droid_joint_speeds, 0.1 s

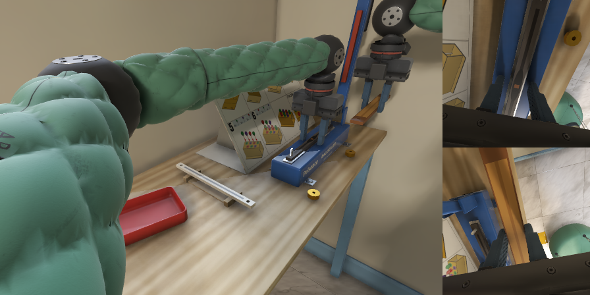R joints 109 42 -108 88 103 -85 93, 877 -268 140, 0 0 -100, -77 -64 0, 27. L joints 92 12 -91 76 92 -90 14, 874 -111 68, 0 0 -100, -76 -65 0, 38. Torso joints 453. Camera 304 197 369, 88 -10 -47, -13 -99 -5

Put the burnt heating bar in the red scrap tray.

[0.00, 0.00, 0.00, 0.00, 0.00, 0.00, 0.00, 1.00, 0.00, -0.01, 0.00, -0.02, 0.00, -0.02, -0.10, 1.00, 0.000]
